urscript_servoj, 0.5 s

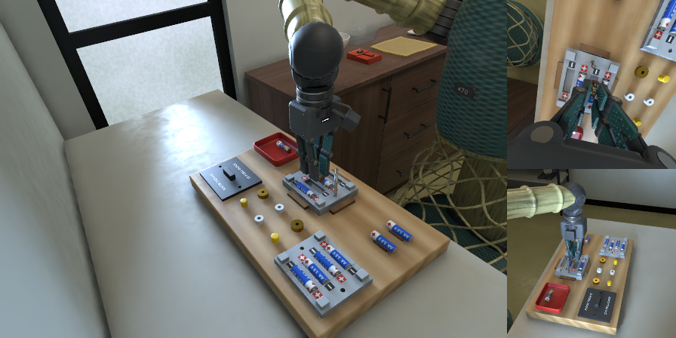R joints 118 14 69 92 -64 -76 -30, 721 122 103, 1 0 -100, 98 19 1, 12. Torso joints 477. Camera 982 591 504, -22 -77 -60, -93 35 -11
servoj([2.0516, 0.2382, 1.2036, 1.6128, -1.1085, -1.3283, -0.5276])
rq_move(227)
set_torso([0.477])

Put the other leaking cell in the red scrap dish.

servoj([2.1082, 0.3651, 1.2166, 1.6419, -1.0791, -1.4096, -0.6140])
rq_move(237)
set_torso([0.479])
